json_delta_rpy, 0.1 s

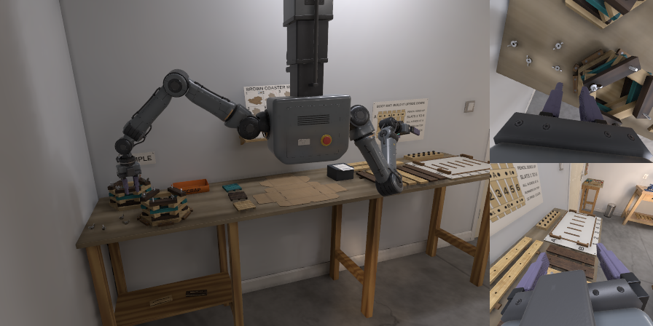R 258 -692 276, 36 -86 -36, -85 -46 25, 94. L 100 780 154, 0 0 -100, 42 -91 0, 34. Base. Camera -1219 447 620, 95 -14 -28, -15 -99 -5

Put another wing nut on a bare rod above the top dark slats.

{"left": {"position": {"x": -3.2, "y": 6.5, "z": -3.6}, "rotation": {"roll": -0.1, "pitch": -0.1, "yaw": 12.0}}}
